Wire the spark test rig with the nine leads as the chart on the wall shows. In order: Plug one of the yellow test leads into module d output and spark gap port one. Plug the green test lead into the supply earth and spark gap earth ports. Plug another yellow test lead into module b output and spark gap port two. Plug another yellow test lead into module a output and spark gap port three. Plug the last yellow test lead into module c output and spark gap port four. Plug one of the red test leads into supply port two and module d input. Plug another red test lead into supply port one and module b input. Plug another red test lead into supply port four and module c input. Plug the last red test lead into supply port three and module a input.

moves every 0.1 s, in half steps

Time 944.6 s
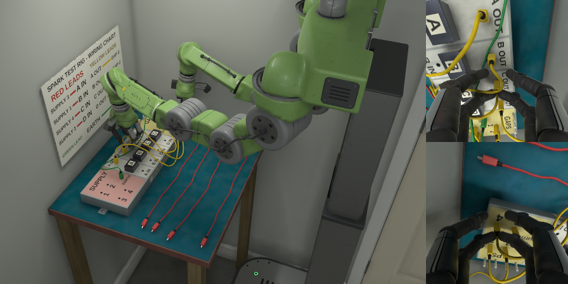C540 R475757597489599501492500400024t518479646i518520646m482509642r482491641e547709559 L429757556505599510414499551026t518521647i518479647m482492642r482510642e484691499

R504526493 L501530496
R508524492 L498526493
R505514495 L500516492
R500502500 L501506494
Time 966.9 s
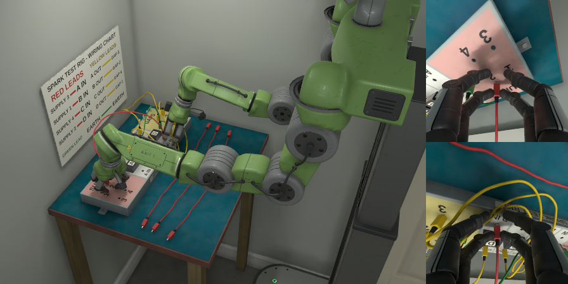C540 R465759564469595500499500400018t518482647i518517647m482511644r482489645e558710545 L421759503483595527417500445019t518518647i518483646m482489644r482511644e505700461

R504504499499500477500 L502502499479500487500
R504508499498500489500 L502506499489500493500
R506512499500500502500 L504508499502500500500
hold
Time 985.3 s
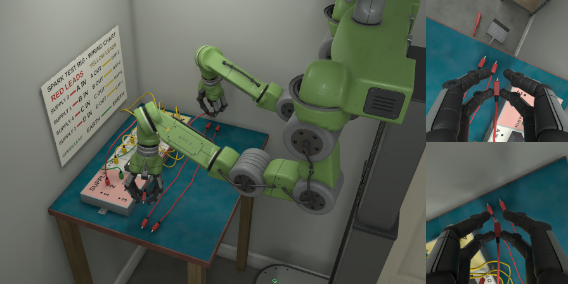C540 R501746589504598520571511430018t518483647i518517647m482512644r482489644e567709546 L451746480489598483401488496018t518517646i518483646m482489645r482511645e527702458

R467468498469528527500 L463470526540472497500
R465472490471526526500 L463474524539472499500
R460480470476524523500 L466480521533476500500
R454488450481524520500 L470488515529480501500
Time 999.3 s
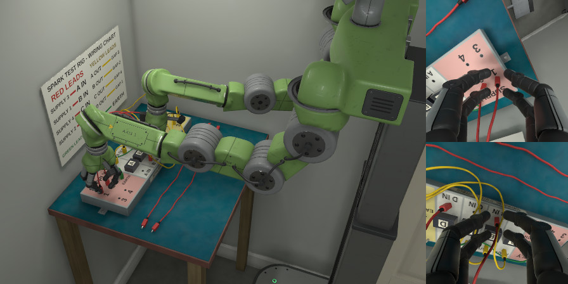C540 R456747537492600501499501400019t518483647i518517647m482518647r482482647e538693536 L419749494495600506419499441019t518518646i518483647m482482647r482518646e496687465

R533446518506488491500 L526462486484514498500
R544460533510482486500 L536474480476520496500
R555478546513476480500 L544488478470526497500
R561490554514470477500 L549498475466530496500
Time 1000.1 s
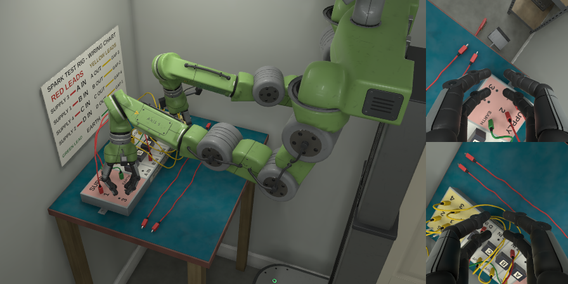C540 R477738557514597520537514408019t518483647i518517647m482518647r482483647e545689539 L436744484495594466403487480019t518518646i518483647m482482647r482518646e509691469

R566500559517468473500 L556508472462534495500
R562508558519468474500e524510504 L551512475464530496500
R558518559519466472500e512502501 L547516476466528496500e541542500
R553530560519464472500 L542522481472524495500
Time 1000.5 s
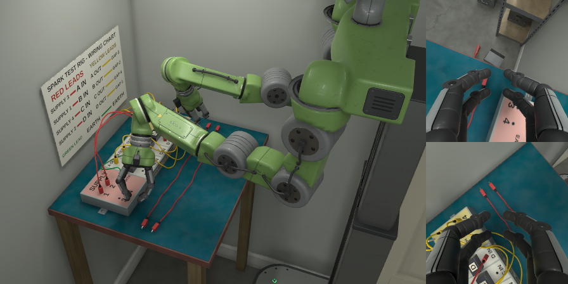C540 R490739570525590537560516422019t518483647i518517647m482518647r482483647e551691540 L447746478487583446401489506019t518518646i518483647m482482647r482518646e519698469

R550542559519464472500 L537530484474522496500
R546548558519464472500 L532530487476520496500
R544552558519464472500 L529532489478518497500
R542556555519464472500 L529534490480518497500
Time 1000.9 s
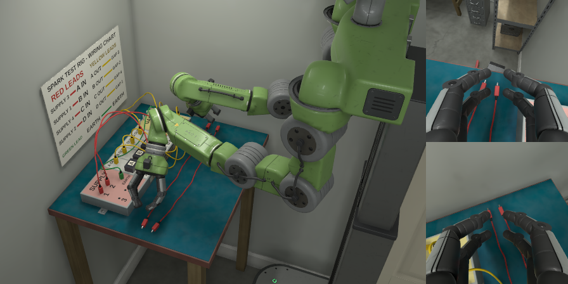C540 R499748583530578555581510442019t518482647i518517647m482518647r482483647e558703540 L453753475480573435403494523019t518518646i518483647m482482647r482518646e527705468

R541554551519466474500 L529536489482516498500
R536548537515470479500 L525530490486514499500
R531540524512476484500 L523528491488512499500
R522528511509486490500 L516520494492508498500
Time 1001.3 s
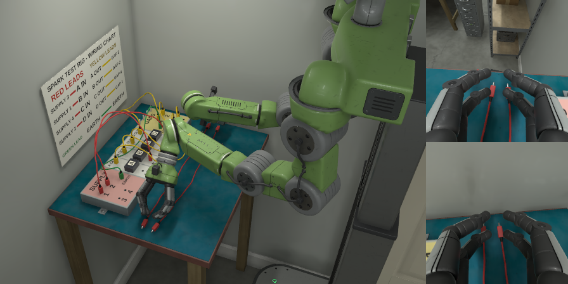C540 R506758593528566569592502461019t518482647i518517647m482518647r482483647e565713539 L458759473474566429406499533019t518518646i518483647m482482647r482518646e532711466

R512518503505492495500 L511514496496504499500
R504508501 L504506499
hold
hold
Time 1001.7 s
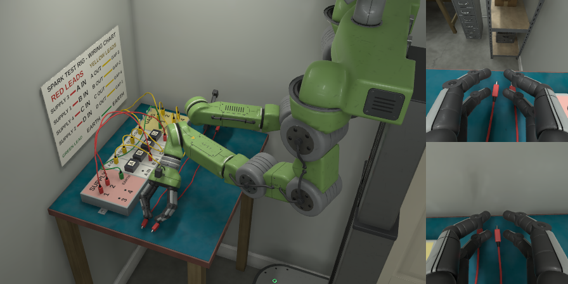C540 R508761593527564572593500464019t518482647i518517647m482518647r482483647e567714539 L460761473473565429406500535019t518518646i518483647m482482647r482518646e533712466

hold
hold
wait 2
L501500496
hold
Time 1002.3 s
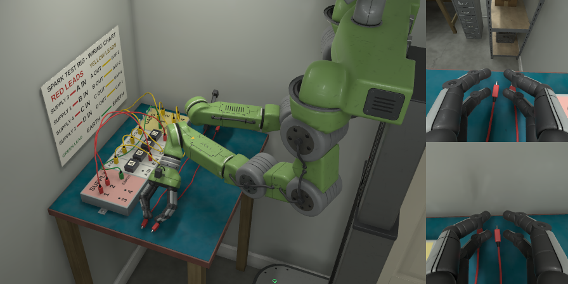C540 R508761593527564572593500464019t518482647i518517647m482518647r482483647e567714539 L460761472473565429406500535019t518518646i518483647m482482647r482518646e533712466

R502498499
hold
hold
R503514495 L507512498
R504528491 L511524496
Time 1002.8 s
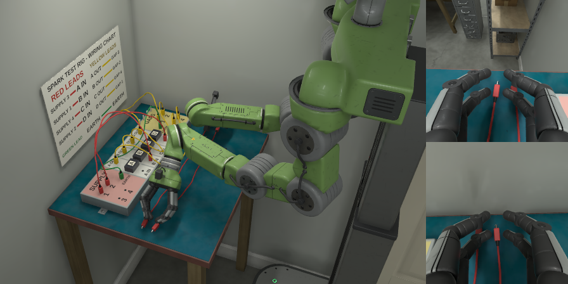C540 R508763593527564572593500464019t518482647i518517647m482518647r482483647e567715539 L460763472473565429406500535019t518518646i518483647m482482647r482518646e533712465

R504526493499500498500 L509524496498500500500
R503516497 L505514497
R507510496500500500500 L507508498
R512506495 L511506496
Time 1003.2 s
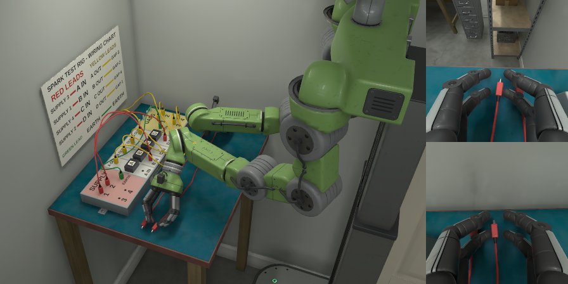C540 R509766592528564571593499464019t518482647i518517647m482518647r482483647e568716539 L461766472474564428406501535019t518518646i518483647m482482647r482518646e534713465

R510502494 L513504497
R507504496 L509504498r500499500
R502504499 L500504498
R497504503 L496504499
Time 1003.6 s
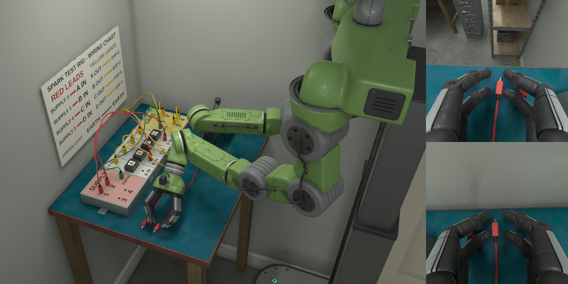C540 R510767591528564572593500464019t518482647i518517647m482518647r482483647e569716539 L462767471473564428406501535019t518518646i518483647m482482647r482517646e535714465

L496502501
hold
hold
R502498499
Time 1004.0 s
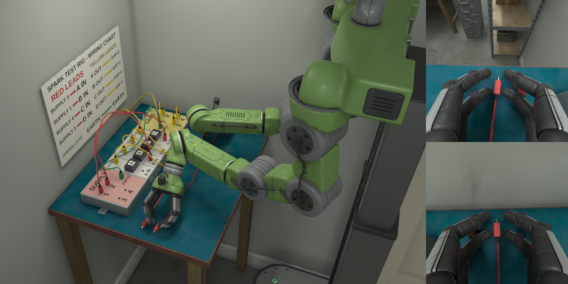C540 R509767592528564571593499464019t518482647i518517647m482518647r482483647e568716539 L462768472474564428406501535019t518518646i518483647m482482647r482517646e534714465

Lm500509500r500492500
Lm500515494r500485494
Lm500515494r500485494
Lm500515493r500485493
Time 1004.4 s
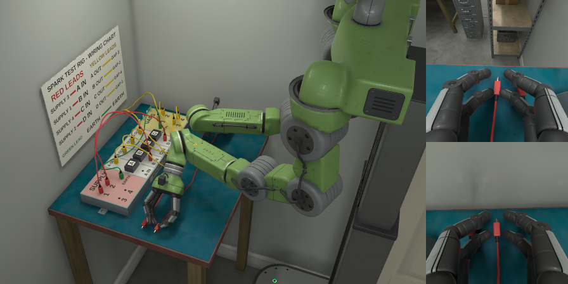C540 R509768592528564571593499464019t518482647i518517647m482518647r482483647e568716539 L462768472474564428406501535019t518518646i518483647m482488645r482512645e534714465

Lm500515493r500485493
hold
hold
hold
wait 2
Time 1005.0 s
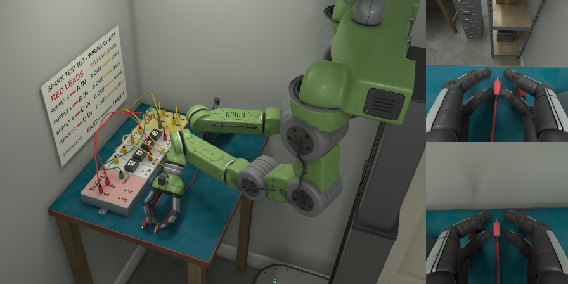C540 R509767592528564572593500464019t518482647i518517647m482518647r482483647e568716539 L462768472473564428406501535019t518518646i518483647m482489645r482511645e534714465

Rm500485494r500515494
hold
Rm500485494r500515494
Rm500485493r500515493
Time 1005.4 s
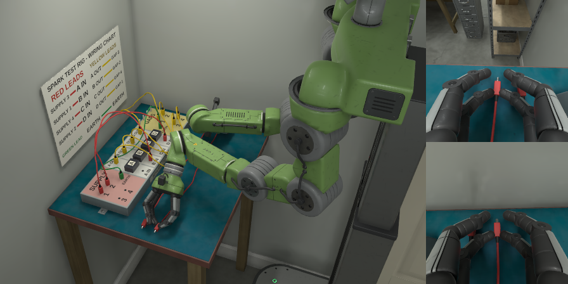C540 R509767592528564571593500464019t518482647i518517647m482512644r482488645e568716539 L462768472473564428406501535019t518518646i518483647m482489645r482511645e534714465

hold
hold
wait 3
R500494500 L500494498
R498486500 L498486500502500500500
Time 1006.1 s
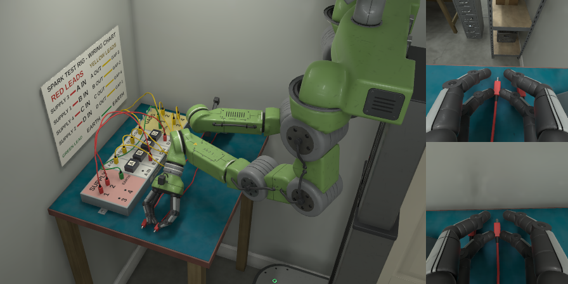C540 R509767592528564572593499464019t518482647i518517647m482511644r482489645e568716539 L462767472473564428406501535019t518518646i518483647m482489645r482511645e534714465

R494476501497502503500 L495476503506498501500
R491468502492506508500 L493470504510494500500
R485462503486512515500 L486462507518488500500
R481458504479516520500e480480514 L483458510527484500500
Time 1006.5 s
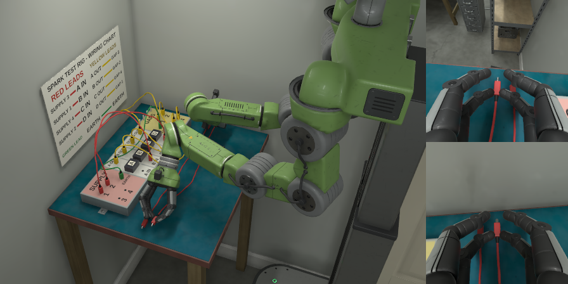C540 R506760592527572565591504459019t518482647i518517647m482511644r482489645e566713540 L459761473477571434404496529019t518518646i518483647m482489645r482511645e533711465

R476458505474520525500e477480519 L480458514537480499500
R477460503471524528500e478472524 L480460514541476500500e484480496
R477462503468526529500e487482513 L478460513543474500500e476472490
R477462503466526531500 L480462514546474499500
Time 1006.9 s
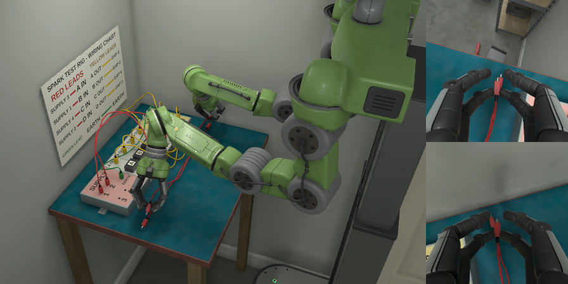C540 R501753592520588542581510442019t518482647i518517647m482511644r482489645e563709544 L455753477487588455401490510019t518518646i518483647m482489645r482511645e528705463

R475462502466526531500 L480462516546474499500
R475462500468526529500 L482464514546476499500
R476462498468526529500 L482462514545476501500
R475464494468526531500 L482464516543474500500
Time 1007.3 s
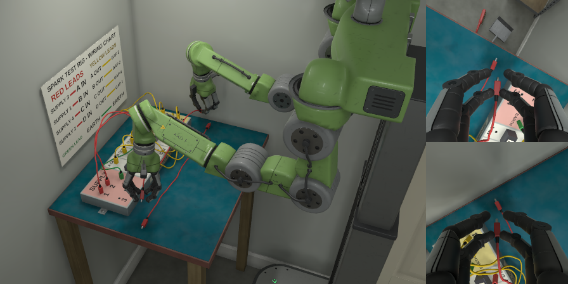C540 R495745591505598517566509425019t518482647i518517647m482511644r482489645e560702550 L450746481492598485401490488019t518518646i518483647m482489645r482511645e525699459

R473470485470524530500 L482470516541476500500
R469478476473524528500 L484476517539478501500
R462486460477526525500 L485486519534478502500e495506486
R457492440482526522500e500500498 L487492521528480503500e494518490
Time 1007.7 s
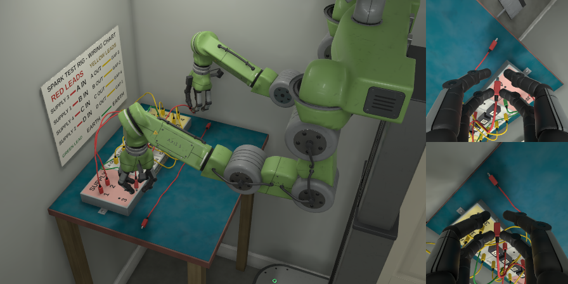C540 R488742586489599500551506414019t518482647i518517647m482511644r482489645e561699552 L447742485491599507404494472019t518518646i518483647m482489645r482511645e523697456

R450498424487526521500 L487500521524482504500
R446502415489526520500 L487502521521482505500
R447506413489528520500 L489506522521482505500
R446508415491530520500 L487510521521482505500
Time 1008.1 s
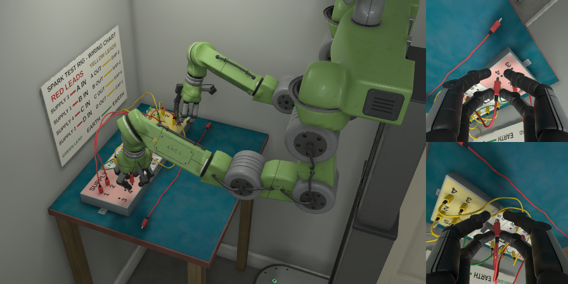C540 R474742566472596495529504404019t518482647i518517647m482511644r482489645e563701547 L443742491485596524410497456019t518518646i518483647m482489645r482511645e524700454

R446514423493532521500 L485516521521482507500
R448522434493534521500 L482520522519482507500
R453530448493536521500 L483528521517482508500
R462534462496534518500 L481534518515482508500
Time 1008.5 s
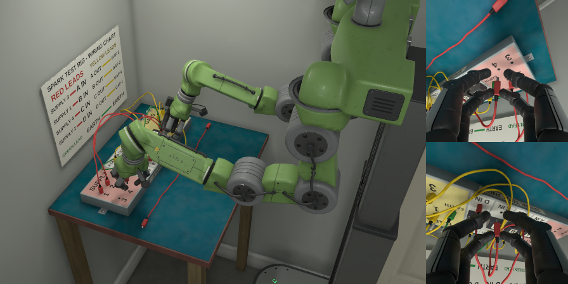C540 R463747553458591499504501400019t518482647i518517647m482511644r482489645e564706541 L439748496477591533417499445019t518518646i518483647m482489645r482511645e525705453

R471538475499526514500 L486538515511486507500
R481534485500518510500 L489532510507490506500
R491526494501510506500 L497526505505494503500
R498518500499506504500 L500518502
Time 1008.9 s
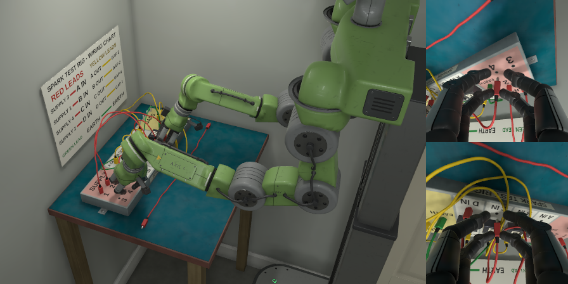C540 R459754550454588504492500400019t518482647i518517647m482511644r482489645e565709539 L436754498473589536421500439019t518518646i518483647m482489645r482511645e527709453

R502510500500502502500
R502502500 L502500500500500502500
hold
hold
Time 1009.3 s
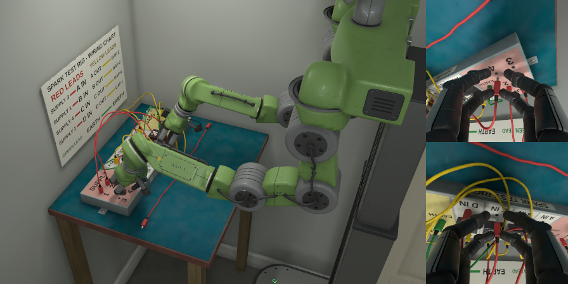C540 R459755550453588504491500400019t518482647i518517647m482511644r482489645e565710539 L436755498472589536421500439019t518518646i518483647m482489645r482511645e527710453

R506498508
R511500515502498500500
R509508513
R505514505 L504500499
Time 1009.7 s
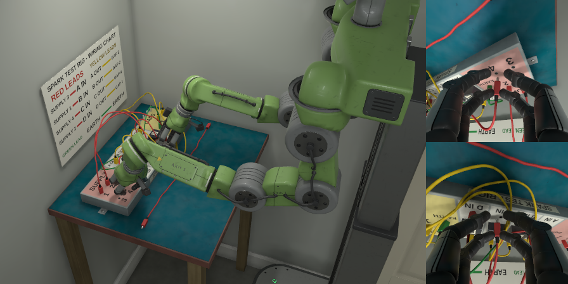C540 R460756552453588504492501400019t518482647i518517647m482511644r482489645e566711540 L436755498472589536421500439019t518518646i518483647m482489645r482511645e527710453

R501512496 L505504497503500495500
R498504491 L505510497507502489500
R496500489 L502510499
R498498491 L500506500502500499500
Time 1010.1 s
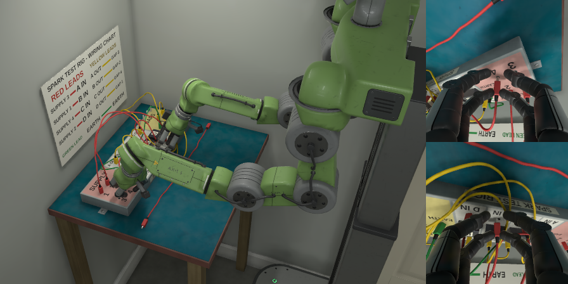C540 R460757551453588504492501400019t518482647i518517647m482511644r482489645e565711539 L436757498476589539420505440019t518518646i518483647m482489645r482511645e525709453

R498500493 L499504504
R497502497 L501504506
R496502501 L501502506
R498502501 L499502504
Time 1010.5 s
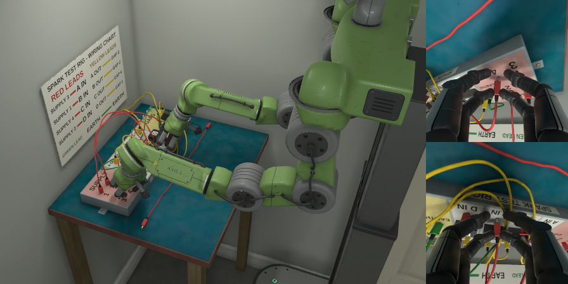C540 R458758550453588504492501400019t518482647i518517647m482511644r482489645e564711539 L436758499476589539420505440019t518518646i518483647m482489645r482511645e525710453

R500504500 L500506500
R504508499 L503506497
hold
R504504499500500498500 L502504499
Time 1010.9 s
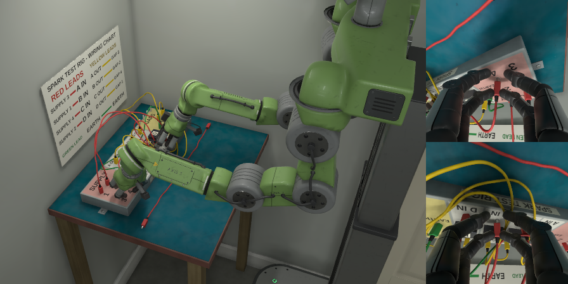C540 R459758550453588504492501400019t518482647i518517647m482511644r482489645e565711539 L436759499476589540420505440019t518518646i518483647m482489645r482511645e525710453

hold
hold
R502504500
hold
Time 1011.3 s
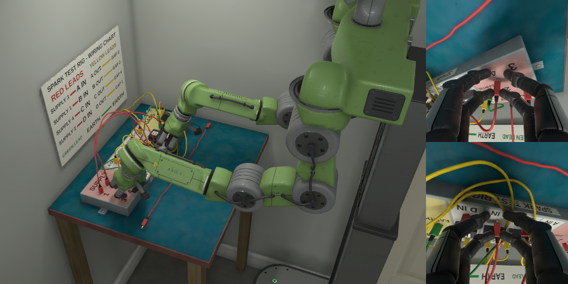C540 R459758550453588505492501400019t518482647i518517647m482511644r482489645e564711539 L436759499476589540420505440019t518517646i518483647m482489645r482511645e525710453

hold
hold
R504504499498500491500 L505502497493500494500
R506502499498500483500 L508502494486500488500
R506502499498500475500 L506502493481500485500
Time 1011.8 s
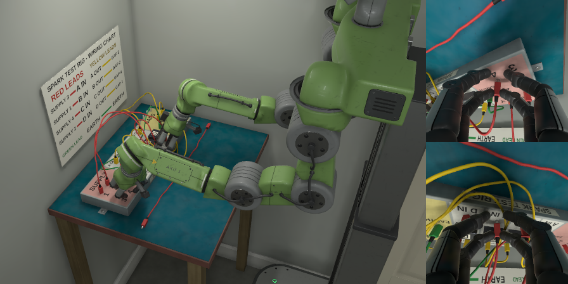C540 R459758550458591504492501400019t518482647i518517647m482511644r482489644e562710539 L437759498479591536421506439019t518518646i518483647m482489645r482512645e523708454

R506504499497500468500 L505500495478500482500
R504504501495500468500 L505502497476500482500
R502502500496500472500 L502502499479500485500
R504506499499500487500 L502504500491500494500
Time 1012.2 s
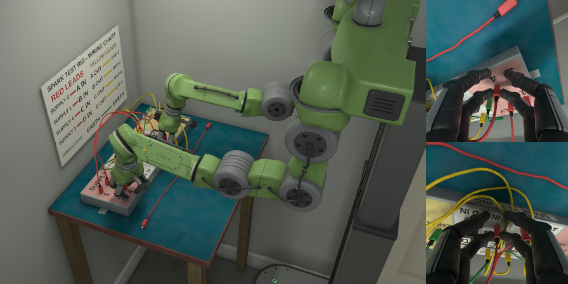C540 R460758550477597502492500400019t518482647i518517647m482511644r482489644e551703541 L437758497490597522421506439019t518518646i518483647m482489645r482511645e516703458

R506510499500500500500 L504508499502500500500
R506510499501500504500
hold
L500506500
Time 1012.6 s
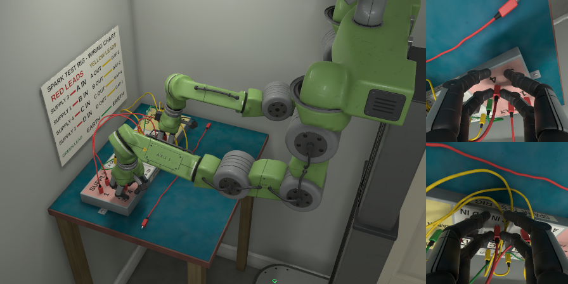C540 R460758550475597503492501400019t518482647i518517647m482511643r482488644e552704540 L437759497489597523421506439019t518518646i518483647m482489645r482511645e517703458

R502508500 L500506500
hold
hold
hold
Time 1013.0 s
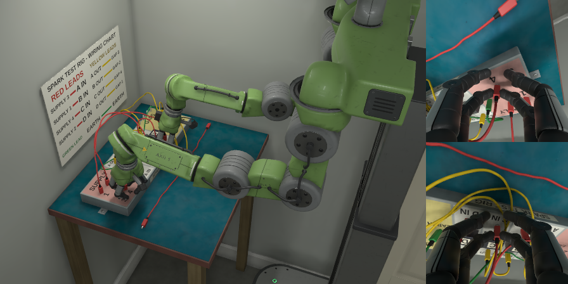C540 R460758550475597503492501400019t518482647i518517647m482511643r482488644e552704540 L437759497489597523421506439019t518518646i518483647m482489645r482511644e517703458

hold
R502502500t500497500i500503500m500511504r500490503 L502502500498500500500m500508497r500492497
R502498500499500496500m500513504r500488503 L502498500m500501500r500499500
R500496500499500494500m500515504r500487503 L502496500496500499500t500501500i500499500m500499500r500501500
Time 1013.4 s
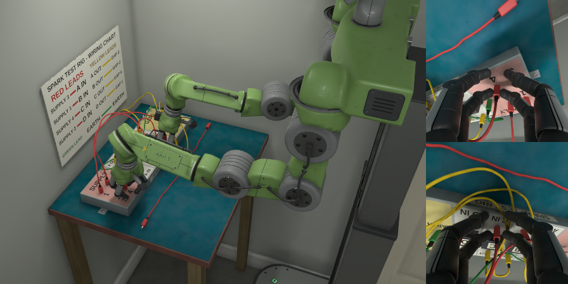C540 R460758550477597503492501400023t518480647i518520647m482519647r482481647e552703541 L437759497490597522421506438019t518518646i518483647m482488645r482512645e517703458

R498490500499500494500m500511502r500494501 L501494502492502498500t500502500i500498500m500499500r500501500
R498488500498500489500m500506501r500500499 L499488504486502497500t500503500i500497500m500498500r500502500
R498484501497500485500m500501500r500502499 L499482506485502494500t500502500
R496486501498500483500m500496499 L498480508483502494500
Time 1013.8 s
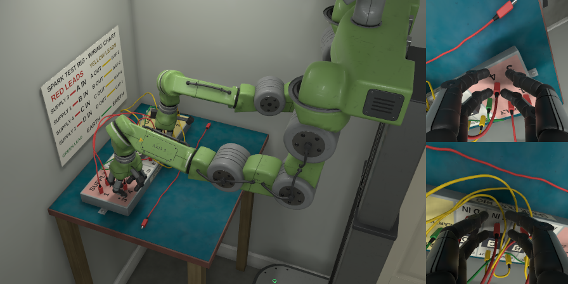C540 R459756550485599502492500400024t518480647i518520647m482526648r482478646e547699541 L437756498493599513421503439024t518520646i518480647m482486645r482514645e514700461

R496488499497500485500m500495499r500501500 L497484505484502496500
R500492500498500491500 L499490504490500498500m500497500r500503500
Lm500496501r500504501
Lm500495501r500505501
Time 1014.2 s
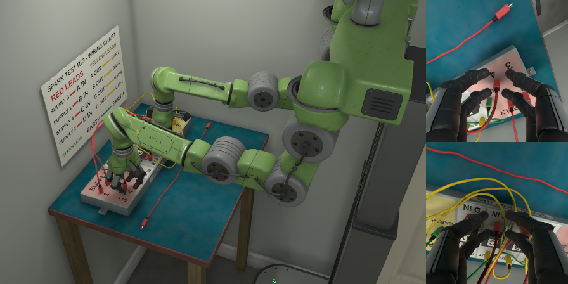C540 R459755550491600501492500400025t518480647i518520647m482521647r482479646e542695542 L436755498495600507421500439025t518520646i518480647m482483646r482517645e511697464

Rm500499500
hold
Lr500502501
hold
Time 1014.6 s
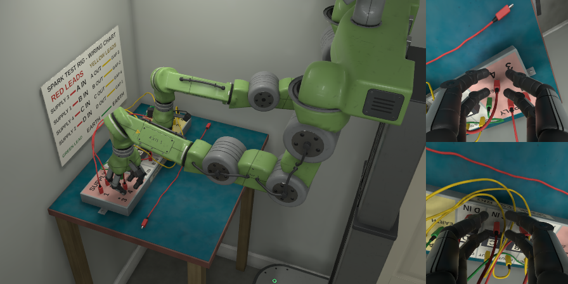C540 R459755550491600501492500400025t518480647i518520647m482521647r482479646e542695542 L436755498495600507421500439025t518520646i518480647m482481646r482520646e511697464

hold
hold
Lm500508500r500492501
Lm500515494r500485494
Lm500515494r500485494
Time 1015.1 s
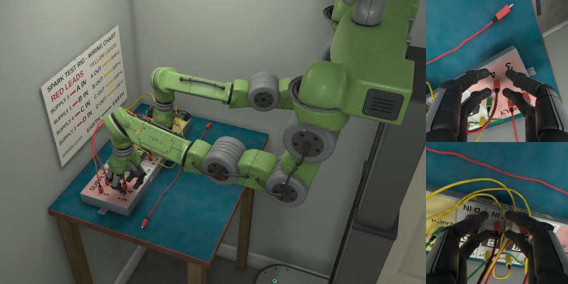C540 R459755550491600501492500400025t518480647i518520647m482521647r482479646e542695542 L436755498495600507421500439025t518520646i518480647m482486645r482515647e511697464

Lm500515493r500485493
Lm500514493r500486493
Lr500486493
Lm500514492
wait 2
Rm500487497r500512498
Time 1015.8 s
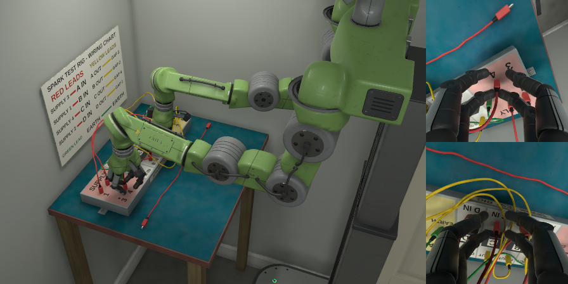C540 R459755550491600501492500400025t518480647i518520647m482520647r482479646e542695542 L436755498495600507421500439024t518520646i518480647m482492643r482509643e511697464

Rm500485495r500515495
Rm500485494r500515494
Rm500485493r500515493
Rm500486493r500514493
Rm500486493r500514493
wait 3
